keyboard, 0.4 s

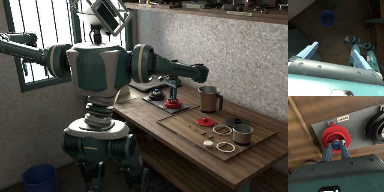R 165 698 1701, 0 100 0, -56 0 83, 24. L -644 494 1608, -1 100 -1, 100 0 -7, 110. Base. Camera 779, -1 38 93, 100 3 0

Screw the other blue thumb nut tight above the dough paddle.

R> a1 e45 x8
